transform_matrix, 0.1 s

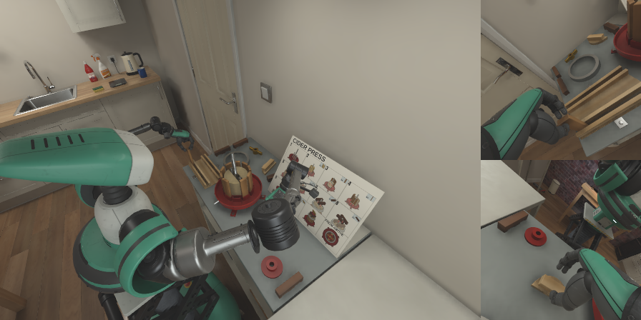R 464 -253 75, 0 -1 -100, -98 19 0, 44, tips 15 18 124, 24 76 125, 6 76 125, -10 40 66, -21 38 59. L 463 385 132, 0 0 -100, -97 22 0, 16, tips 15 -31 124, 24 -63 125, 7 -62 125, -10 -40 66, -22 -39 59. Base. Camera 59 -579 831, 48 60 -64, 72 -69 -11
right matrix: -0.194 -0.981 -0.003 0.464 -0.981 0.194 -0.005 -0.253 0.006 0.002 -1.000 0.075; gripper: 0.044; thumb: 0.015 0.018 0.124; index: 0.024 0.076 0.125; middle: 0.006 0.076 0.125; ring: -0.010 0.040 0.066; little: -0.021 0.038 0.059
left matrix: -0.224 -0.975 0.001 0.463 -0.975 0.224 0.002 0.385 -0.002 0.000 -1.000 0.132; gripper: 0.016; thumb: 0.015 -0.031 0.124; index: 0.024 -0.063 0.125; middle: 0.007 -0.062 0.125; ring: -0.010 -0.040 0.066; little: -0.022 -0.039 0.059
base: 0.000 0.000 0.000

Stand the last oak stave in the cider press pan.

right matrix: -0.194 -0.981 -0.003 0.465 -0.981 0.194 -0.005 -0.253 0.005 0.002 -1.000 0.075; thumb: 0.015 0.017 0.124; index: 0.024 0.077 0.125; middle: 0.006 0.077 0.125; ring: -0.010 0.040 0.065; little: -0.021 0.039 0.059
left matrix: -0.221 -0.975 0.003 0.463 -0.975 0.221 0.009 0.385 -0.010 -0.001 -1.000 0.126; gripper: 0.009; thumb: 0.015 -0.035 0.124; index: 0.024 -0.058 0.125; middle: 0.007 -0.057 0.125; ring: -0.010 -0.040 0.065
